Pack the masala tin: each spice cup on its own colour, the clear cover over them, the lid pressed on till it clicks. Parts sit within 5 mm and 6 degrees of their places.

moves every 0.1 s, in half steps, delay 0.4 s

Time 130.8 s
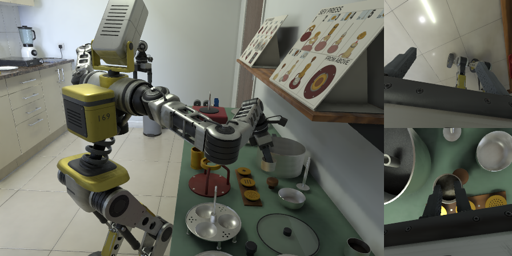C520 R573610462539592501503499400023e522565395 L430578617500600500578500437110e365535590

R443488597500468502500
R445488596500468500500
R445488594500468500500
R445488594500470500500e539458587
R445488596502470500500e531456592
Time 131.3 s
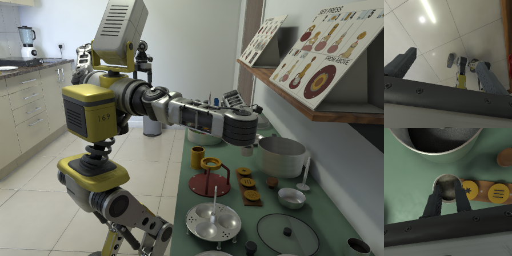C520 R558608488537592512532500405023e534559407 L430578617500600500578500437110e365535590

R445488596502470500500
R445490594500470502500
R443492595500470502500
R443492595500472500500
R443496595502474500500
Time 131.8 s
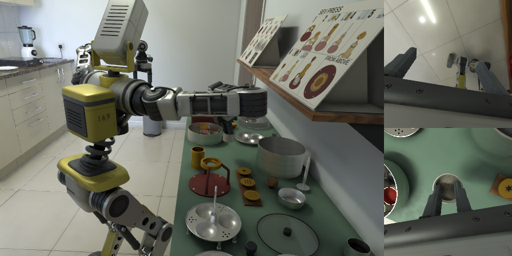C520 R543605514533592522557499418023e545547430 L430578617500600500578500437110e365535590

R445498594502474500500e489484597
R445502594500476500500e482486600
R443504595500478500500e477494596
R443506593502478500500e473502590
R449508588502480500500e468506585
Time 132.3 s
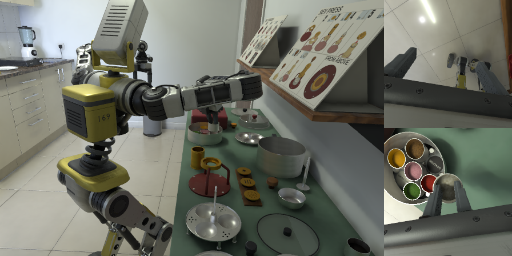C520 R528604539525592530577500436023e547541457 L430578617500600500578500437110e365535590

R454510580502482500500
R464510559500488500500
R479504536500494500500
R491502517
hold
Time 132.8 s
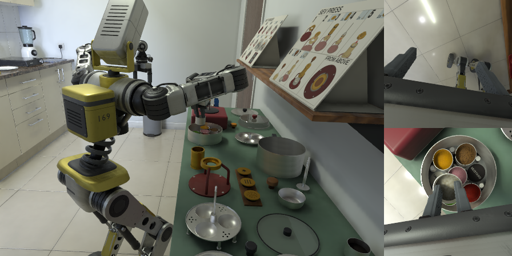C520 R513606564519592534588500452023e541540483 L430578617500600500578500437110e365535590

hold
hold
hold
R500498500
hold
R502498498
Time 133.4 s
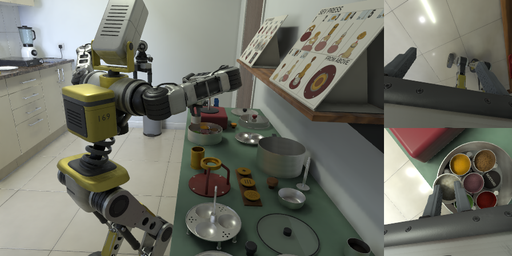C520 R509607571517592535590500456023e536542491 L430578617500600500578500437110e365535590

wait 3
R498514498
R498530496
R498554496
R500570500
R500564500
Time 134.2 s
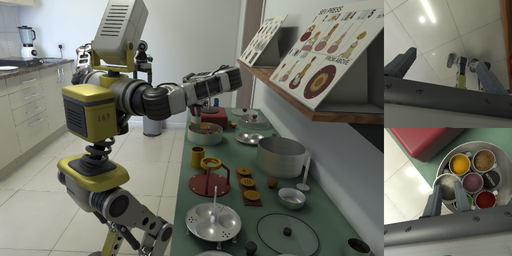C520 R509607571517592535590500456023e537541491 L430578617500600500578500437110e365535590

R500546500
R498532500
R498524500
R500514500
hold
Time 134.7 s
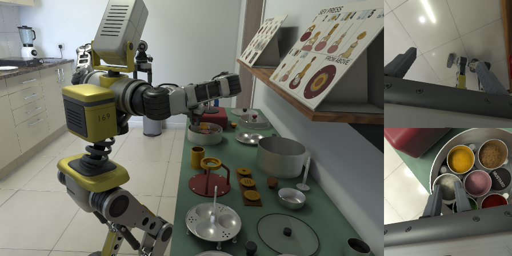C520 R509620570517592535590500456023e537549493 L430578617500600500578500437110e365535590

hold
R502502500500498500490
hold
R500500500
hold
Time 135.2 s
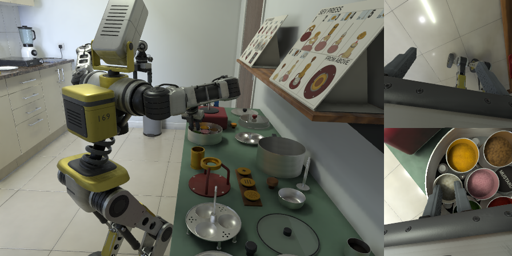C520 R509625570517592535590500456023e536551494 L430578617500600500578500437110e365535590

hold
hold
R500486500
R500470500
R500454500
R502446498500502500500
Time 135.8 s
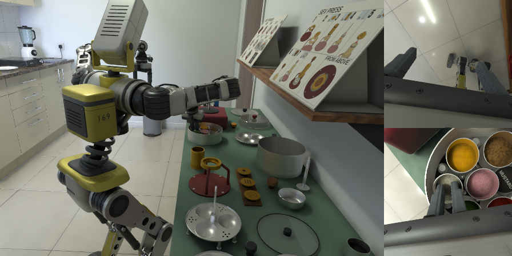C520 R509626570517592535590500457013e537551494 L430578617500600500578500437110e365535590

R507454489
R516468475500504500500
R530480452500510502500e522480452
R543486429500514500500
R554490414500516500500
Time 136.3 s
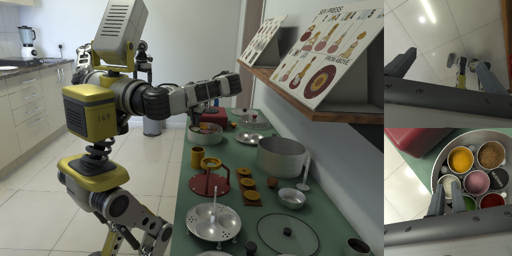C520 R509615570517592535590500456013e537547492 L430578617500600500578500437110e365535590

R557494407500518500500
R559498405500520500500
R557500405498522500500
R557500405498522500500
R557502405498522500500
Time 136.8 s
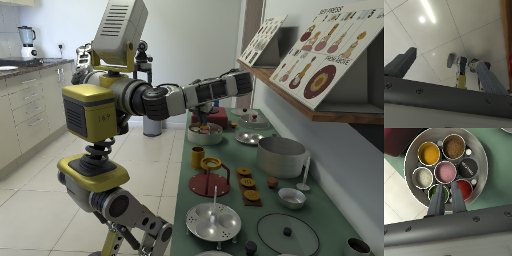C520 R520611553521592534585500447013e543543477 L430578617500600500578500437110e365535590

R559504405500524500500e496516396
R557506405500526500500e488514397
R555508404498526500500
R555508404498526500500
R555508402500526500500
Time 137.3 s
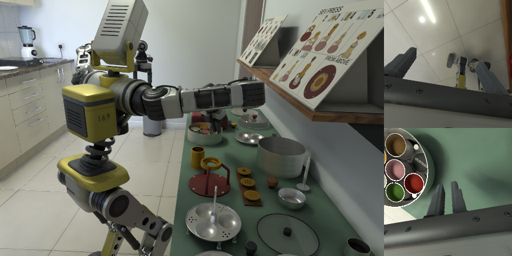C520 R535611527527592528572500431013e548545449 L430578617500600500578500437110e365535590

R555508402500526500500
R555508402498528500500
R553508402498528500500
R553508402500528498500
R551508400500528498500
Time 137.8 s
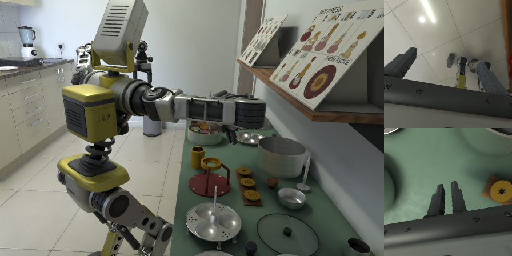C520 R550613501533592522553501415013e542553421 L430578617500600500578500437110e365535590

R549508400500528500500e440536448
R549508400498528500500e442534454
R549506400498528500500e447528462
R548506398500530500500e452520470
R546506398500528500500e456518475
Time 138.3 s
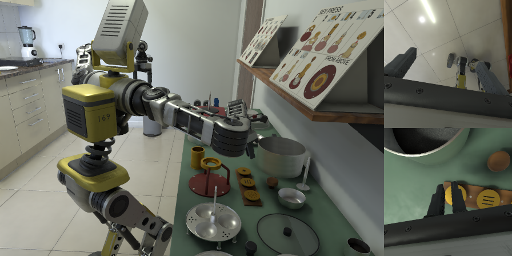C520 R564615474537592512530501405013e527563399 L430578617500600500578500437110e365535590

R547508400500528500500e462516481
R547508400500528498500e471510486
R547508400498526498500e477508490
R546508398498524500500e483508493
R546510398500526500500e492502497
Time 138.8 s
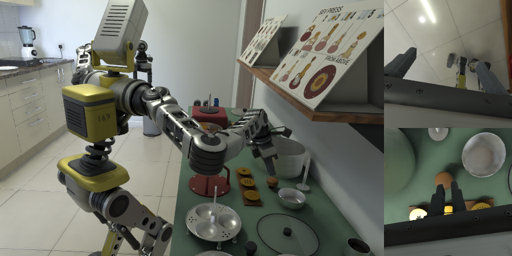C520 R577617447538592502504501400013e512570389 L430578617500600500578500437110e365535590

R547510400500526500500e498498498
R547508400500524498500e504500502
R549508402498522498500e510500505
R549506402498520500500e521496510
R551502404500520500500e529492514
